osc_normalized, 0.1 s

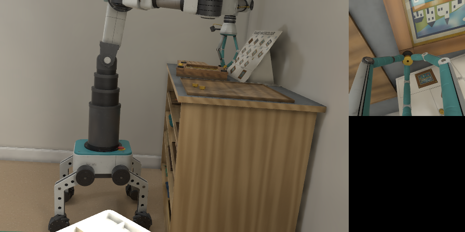R 578 -138 880, 0 0 -100, 88 47 0, 18, tips 0 -14 199, 14 9 199, -14 9 199. Base. Camera -66 -1784 1016, 23 94 -23, 97 -22 8

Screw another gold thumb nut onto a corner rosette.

[0.004, 0.002, -0.015, 0.000, 0.000, 0.000, 0.96, 0.000, 0.000, 0.000, 0.000, 0.000, 0.000, 0.000, 0.000, 0.000, 0.000, 0.000, 0.000]
